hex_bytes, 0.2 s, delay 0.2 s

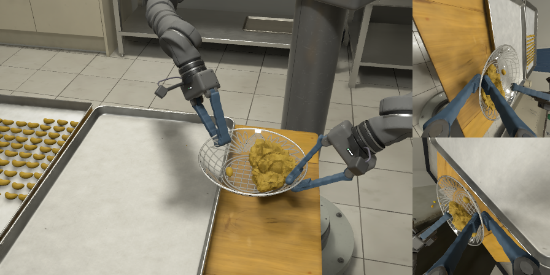R 38 623 857, 39 76 -52, -45 65 61, 2. L 186 624 710, -69 72 10, -60 -65 48, 2. Camera 708, 0 58 81, 100 0 0

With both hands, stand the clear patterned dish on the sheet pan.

9848E872280482382EFFF8F093C9617D57E483BFFF
